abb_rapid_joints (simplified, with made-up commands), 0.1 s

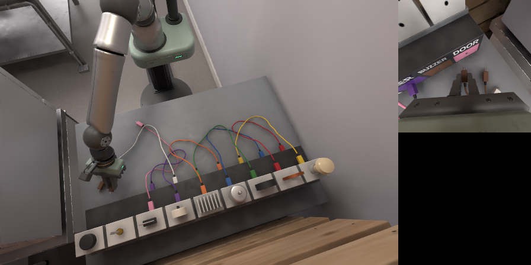R joints 6 46 -25 86 39 23 -26, 695 -270 56, 47 -22 -85, -43 -90 0, 13. Torso joints 470. Camera 873 6 804, -35 10 -93, 29 96 0
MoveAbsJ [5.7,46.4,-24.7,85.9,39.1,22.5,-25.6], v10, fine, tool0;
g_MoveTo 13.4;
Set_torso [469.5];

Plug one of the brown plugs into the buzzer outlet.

MoveAbsJ [10.3,43.6,-17.8,87.2,38.4,22.8,-35.4], v300, fine, tool0;
g_MoveTo 0.4;
